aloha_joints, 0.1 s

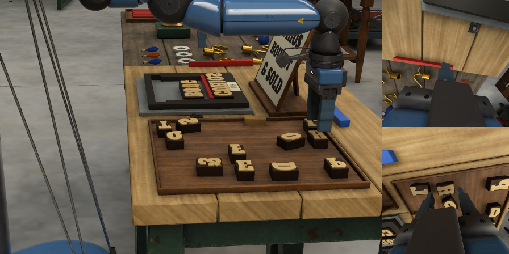R joints 17 36 57 0 -92 -11, 617 -376 62, 0 0 -100, -9 -100 0, 60. L joints 5 15 93 0 -108 -102, 520 250 82, 0 0 -100, -99 13 0, 0. Torso joints 739. Base. Camera 39 -1546 536, 23 90 -36, 97 -24 2
[0.080, 0.256, 1.629, 0.003, -1.885, -1.778, 0.00, 0.290, 0.621, 0.987, 0.002, -1.607, -0.196, 0.64, 0.739, 0.000, 0.000, 0.000]

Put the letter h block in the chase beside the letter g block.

[0.080, 0.257, 1.628, 0.004, -1.885, -1.778, 0.00, 0.290, 0.630, 0.916, 0.002, -1.546, -0.197, 0.64, 0.739, 0.000, 0.000, 0.000]
